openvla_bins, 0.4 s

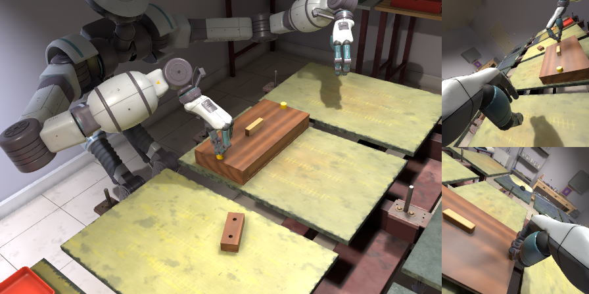R -2 0 1310, 8 81 58, 78 32 -55, 0, tips 20 53 152, 32 62 154, 6 60 152. L 420 -279 1559, 6 93 36, 9 -36 93, 38, tips 21 -29 153, 30 -87 155, 6 -87 155. Base. Camera 863, -7 -81 -59

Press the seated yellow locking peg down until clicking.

128 130 130 128 128 128 0 127 119 133 129 134 131 128 131 130 128 128 128 128 128 128 81 128 128 128 128 128 128 128 128 128 128 128 128
